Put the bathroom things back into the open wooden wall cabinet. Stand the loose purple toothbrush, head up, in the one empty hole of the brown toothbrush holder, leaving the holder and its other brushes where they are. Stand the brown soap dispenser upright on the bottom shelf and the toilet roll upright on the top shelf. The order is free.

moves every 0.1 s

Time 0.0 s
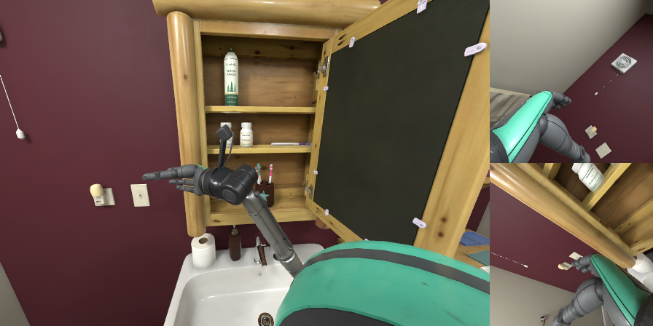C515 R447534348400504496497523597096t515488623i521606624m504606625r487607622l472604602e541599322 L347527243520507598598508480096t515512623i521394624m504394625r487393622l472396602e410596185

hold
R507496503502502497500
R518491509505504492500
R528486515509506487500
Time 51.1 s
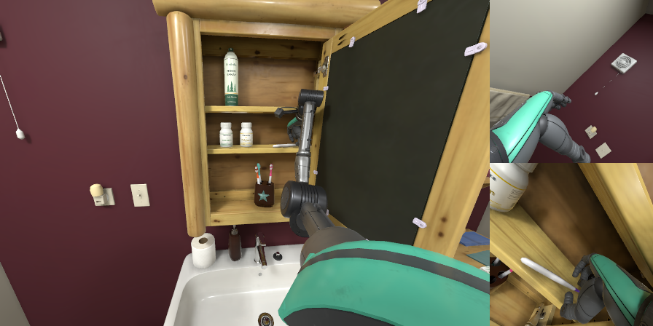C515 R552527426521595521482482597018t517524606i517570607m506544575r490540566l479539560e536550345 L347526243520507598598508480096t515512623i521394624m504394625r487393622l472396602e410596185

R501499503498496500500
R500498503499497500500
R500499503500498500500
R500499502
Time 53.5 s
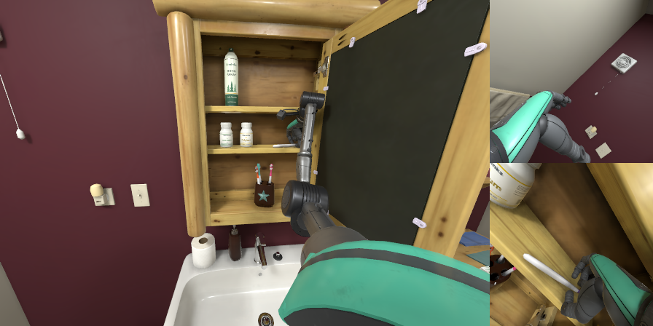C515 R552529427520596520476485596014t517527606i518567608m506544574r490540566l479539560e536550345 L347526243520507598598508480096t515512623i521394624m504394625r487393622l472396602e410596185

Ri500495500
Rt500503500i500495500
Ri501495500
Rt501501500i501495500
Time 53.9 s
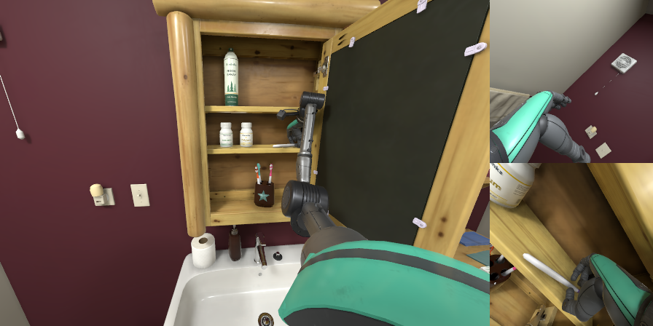C515 R552529427520596520476484596006t517531606i518561608m506543574r490540566l479539560e536550345 L347526243520507598598508480096t515512623i521394624m504394625r487393622l472396602e410596185

Rt501502500i501495500
Rt500503500i500495500
Rt499504500i500495500
Rt500504500i501495499
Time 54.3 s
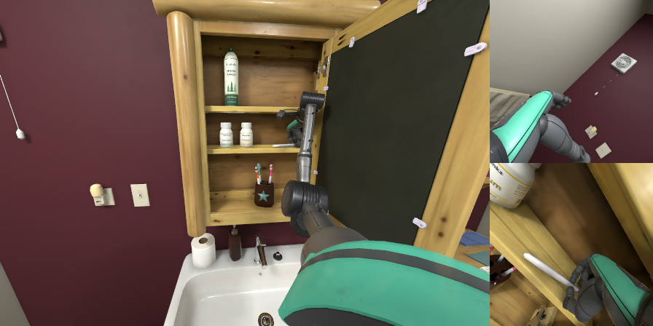C515 R552529427520596520476484596000t517534606i519555608m506543574r490540566l479539560e536550345 L347526243520507598598508480096t515512623i521394624m504394625r487393622l472396602e410596185

hold
R500500500t500500499
R501501500t501503497i501495497m500500497r500500498l500500498
R501502500t501506496i501493495r500500497l501500497
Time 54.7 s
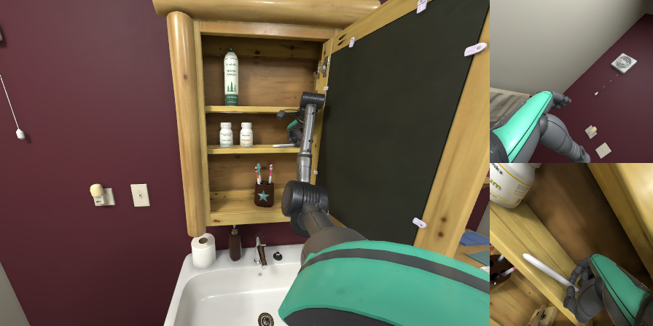C515 R552529427520596520476484596000t518535606i520553608m506544573r490540565l479539559e536550345 L347526243520507598598508480096t515512623i521394624m504394625r487393622l472396602e410596185

Rm500500497
R500501501t501508497i501492496m500500497r500500497l501501497
R500501501m500500497r500500497
Rm500500497l500500498
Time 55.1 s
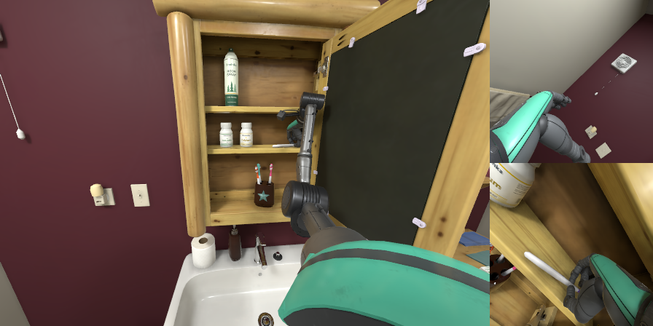C515 R552529427520596521476484596000t518536605i520553608m506544569r490540561l479540555e536550345 L347526243520507598598508480096t515512623i521394624m504394625r487393622l472396602e410596185

Rm500500497r500500497l500500498
R500502501
Rm500500497r500501497l500501498
hold
Rm500500497l500501498
Rm500501498r499501498
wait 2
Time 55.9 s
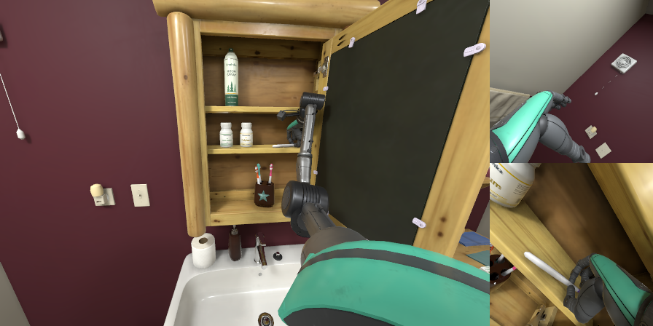C515 R552529427520596521476484596000t518536605i520553608m506544563r490541556l478541551e536550345 L347526243520507598598508480096t515512623i521394624m504394625r487393622l472396602e410596186

R498497500m500501499r500502499l500501499
R496495499
R494495497
R493496496
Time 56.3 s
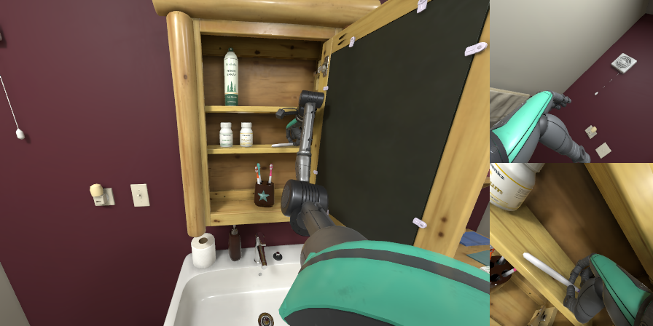C515 R551528427520596520476485596000t518536606i520553608m506545562r490543556l478542550e536550345 L347526243520507598598508480096t515512623i521394624m504394625r487393622l472396602e410596185

R495497497
hold
hold
R500500500
hold
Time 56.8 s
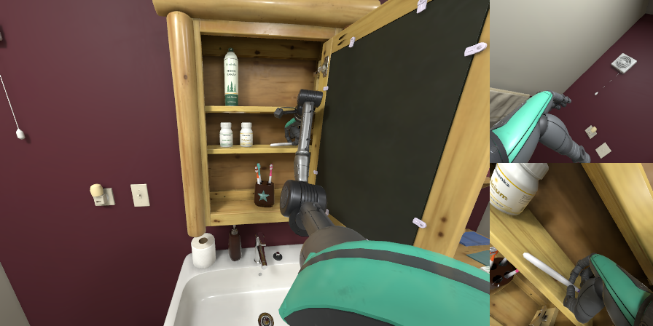C515 R550528426520596520476484596000t518536606i520553608m506545562r490543556l478542550e535550345 L347526243520507598598508480096t515512623i521394624m504394625r487393622l472396602e410596185

R496500498
R489500495
R483499489
R479499481502500500500
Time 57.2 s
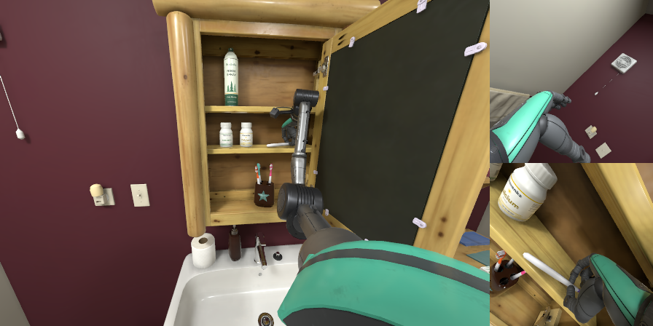C515 R545527423520596521476484596000t518536606i520553608m506545562r490543556l478542550e533551345 L347526243520507598598508480096t515512623i521394624m504394625r487393622l472396602e410596185

R479499472505500500500
R481499464508499500500
R484500461510499498500
R486501461512499494500
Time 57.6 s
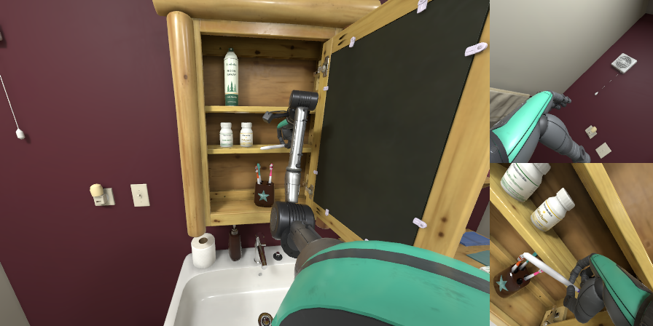C515 R538527410521592533475472593000t518536606i520553608m506545562r490543556l478542550e529563343 L347526243520507598598508480096t515512623i521394624m504394625r487393622l472396602e410596185

R487502467513498490500
R490503476513498487500
R491503483512498485500
R493503486512498485500
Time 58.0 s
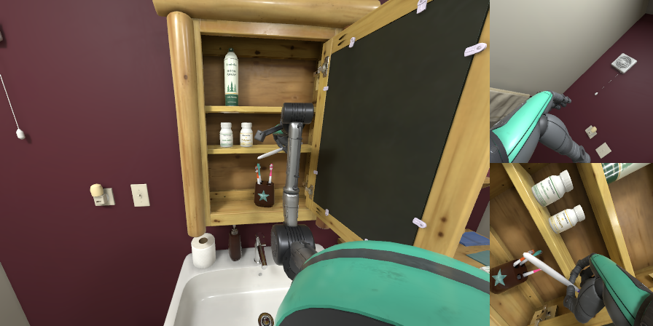C515 R535528401536579550467461586000t518536606i520552608m506545562r490543556l478542550e529577338 L347526243520507598598508480096t515512623i521394624m504394625r487393622l472396602e410596185

R493504486512498485500t502507497i500492495
R493504486513498485500
R493503485513498484500
R493504485512498485500
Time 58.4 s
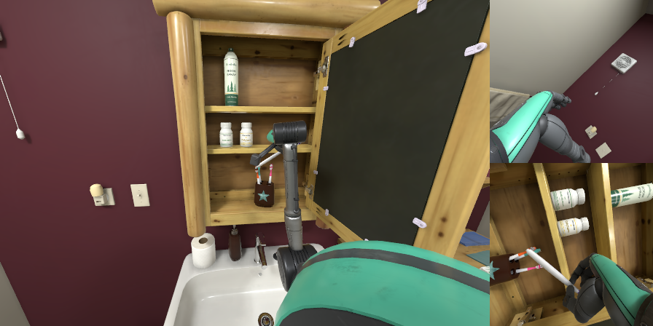C515 R532528396549559564455454576000t519535606i519552608m506545562r490543556l478542550e533588332 L347526243520507598598508480096t515512623i521394624m504394625r487393622l472396602e410596185

R494504486512498485500
R494504488513498485500
R495504491513498484500
R495505493513498485500
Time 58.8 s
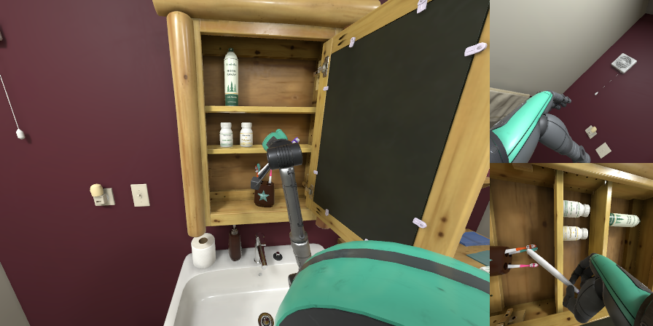C515 R531529392557535574443452566000t519535606i519552608m506545562r490543556l478542550e539598323 L347526243520507598598508480096t515512623i521394624m504394625r487393622l472396602e410596185

R496506496512498485500
R497506499513498485500
R498506503513498485500
R498506504513498485500
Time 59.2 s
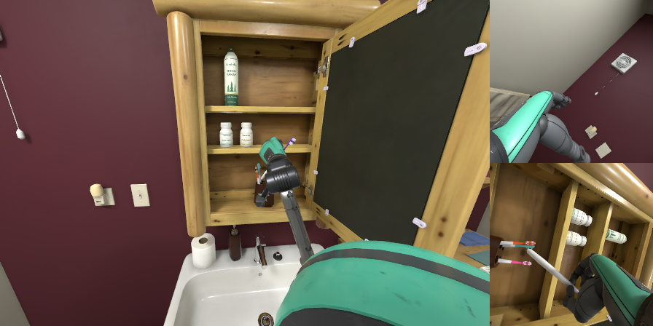C515 R530530392559513580433453557000t519535606i519552608m506545562r490543556l478542550e547606311 L347526243520507598598508480096t515512623i521394624m504394625r487393622l472396602e410596185

R497506505513498484500
R498506505513498484500
R498506505513497485500
R499506505513497485500
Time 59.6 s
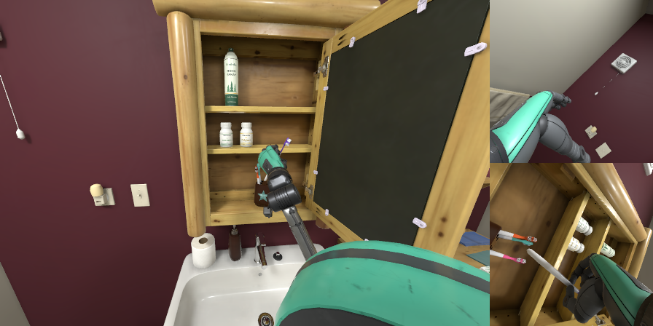C515 R529532394555483581420460546000t519535606i519552608m506545562r490543556l478542550e555610300 L347526243520507598598508480096t515512623i521394624m504394625r487393622l472396602e410596185

R498506505513498485500
R499506506513498485500
R498507510512496485500
R498509518509494486500
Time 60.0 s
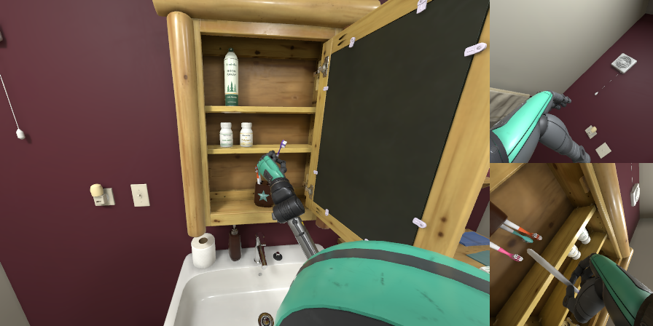C515 R528534397546458579411471536000t519535606i519552608m506545562r490543556l478542550e560611293 L347526243520507598598508480096t515512623i521394624m504394625r487393622l472396602e410596185

R498511524505492489500
R498510526500491493500
R498509525497491495500
R497508524496491496500
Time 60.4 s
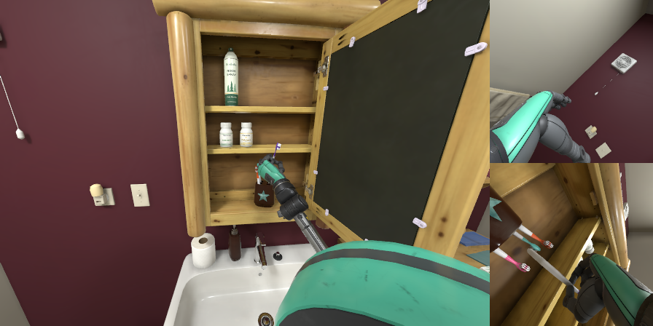C515 R526538407532454583405480525000t519535606i519552608m506545562r490543556l478542550e568605296 L347526243520507598598508480096t515512623i521394624m504394625r487393622l472396602e410596185

R497507521496492497500
R498505516497494498500
R499504510498496499500
hold
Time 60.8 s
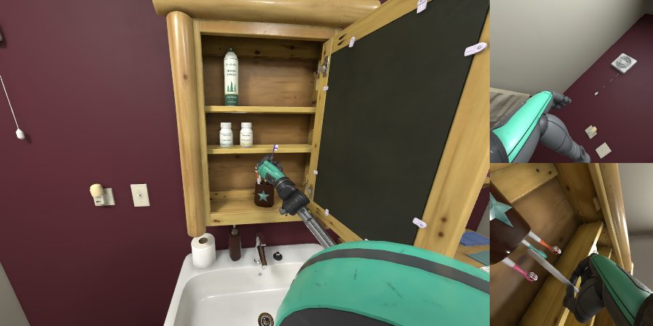C515 R525540413524456587403483518000t519535606i519552608m506545562r490543556l478542550e574599300 L347526243520507598598508480096t515512623i521394624m504394625r487393622l472396602e410596185

hold
hold
R500501500500501498500
R501502502500502496500
R502504502501502494500
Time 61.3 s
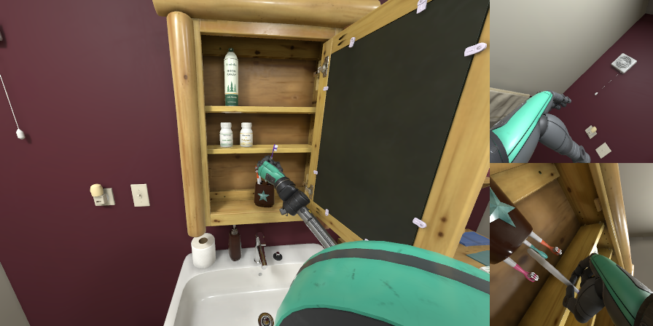C515 R525541414524456586403485519000t519535606i519552608m506545562r490543556l478542550e575599300 L347526243520507598598508480096t515512623i521394624m504394625r487393622l472396602e410596185

R503505502501502494500
R502504502501502495500
R501502501
R500500500500501499500
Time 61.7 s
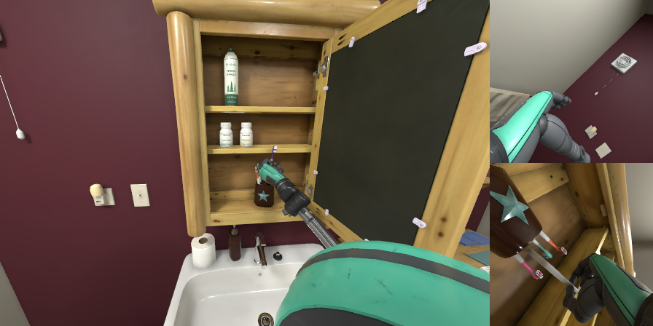C515 R526542414523453585403492521000t519535606i519552608m506545562r490543556l478542550e576598300 L347526243520507598598508480096t515512623i521394624m504394625r487393622l472396602e410596185

R500500500
hold
hold
R500501500
R501503501501500500500
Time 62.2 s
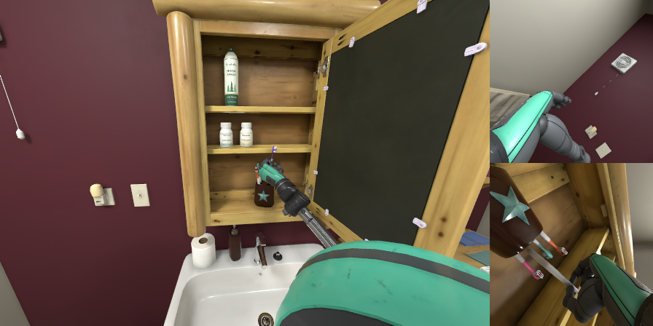C515 R526542414523453585403492522000t519535606i519552608m506545562r490543556l478542550e576598300 L347526243520507598598508480096t515512623i521394624m504394625r487393622l472396602e410596185

R501504501t500508496
R501505501
R500505501
R500505502
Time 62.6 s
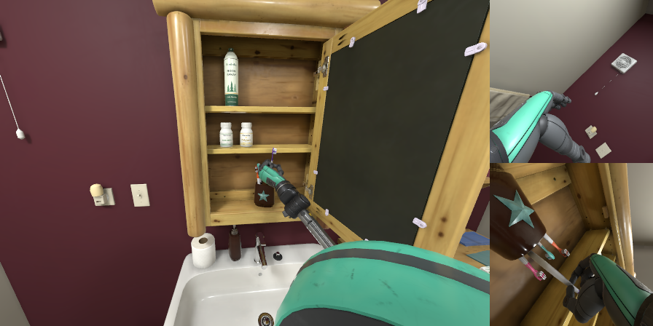C515 R526544415523452585403492522000t518535606i519552608m506545562r490543556l478542550e575600299 L347526243520507598598508480096t515512623i521394624m504394625r487393622l472396602e410596185

R500505502
R500506502
R500506501
R500506501
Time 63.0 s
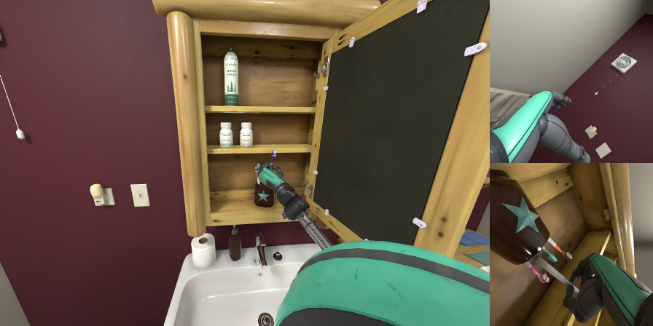C515 R526547415523453585403492522000t518535606i519552608m506545562r490543556l478542550e573601299 L347526243520507598598508480096t515512623i521394624m504394625r487393622l472396602e410596185

R500504501
hold
hold
hold
R500506502t499506498i501494496
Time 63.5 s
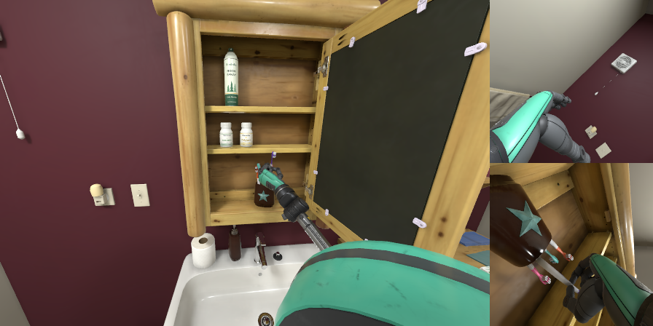C515 R526548416523452585403492522000t518535606i519552608m506545562r490543556l478542550e572602298 L347526243520507598598508480096t515512623i521394624m504394625r487393622l472396602e410596185

R499512504499500499500t499505498
R499517505t499504498i501495496
R499517505498500500500i501496497
R500517505497500500500t500503498m500500501r500500501l500500501
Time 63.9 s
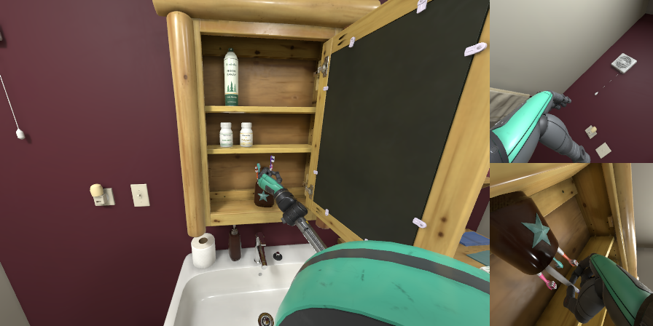C515 R526554417523454586403493522000t517535606i519553608m506545562r490543556l478542550e570604297 L347526243520507598598508480096t515512623i521394624m504394625r487393622l472396602e410596185

R500515505497500500500t500503499m500499501l501499501
R500514504497500499500m500499502
R501514503496500499500i501496498r500499501l501499501
R501513503495500499500
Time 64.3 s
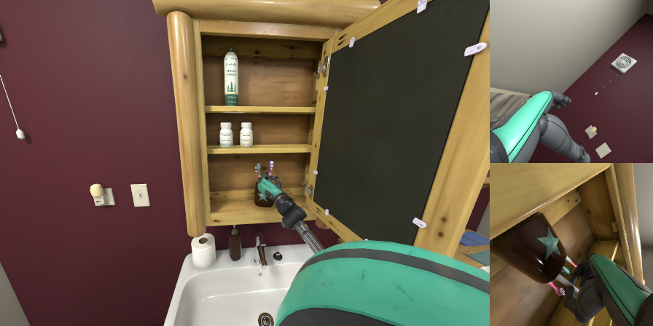C515 R526559419523457587403494522000t517535606i519553608m506544564r490543557l478541551e570604297 L347526243520507598598508480096t515512623i521394624m504394625r487393622l472396602e410596185

R501512503495500500500m500500501l500500501
R500511503496500500500i500497498m500500501r500500501
R500509503496500500500
R500505501
